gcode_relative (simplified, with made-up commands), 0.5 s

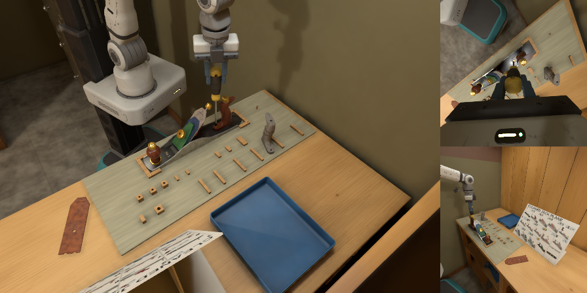R 498 -51 1029, 0 0 -100, 76 65 0, 31. Camera 893 -594 1510, -38 54 -75, 81 58 1

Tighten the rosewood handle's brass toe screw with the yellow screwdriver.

G91 G1 X2.6 Y0.4 Z-0.1 A-0.3 B-0.3 C-64.5 S21.5
